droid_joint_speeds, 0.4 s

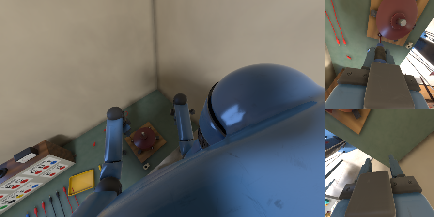R joints 31 -4 117 0 -113 -80, 352 -380 200, 0 0 -100, 75 -66 0, 52. L joints -35 22 86 0 -107 -49, 479 -61 216, 0 -1 -100, -99 -11 0, 30. Torso joints 817. Base. Camera 86 -45 951, 44 -35 -83, -62 -78 0

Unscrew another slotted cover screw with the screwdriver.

[0.00, 0.00, 0.00, 0.00, 0.00, 0.00, 0.45, 0.00, 0.03, 0.04, 0.00, -0.07, 0.00, 0.79, 0.000, 0.000, 0.000, 0.000]
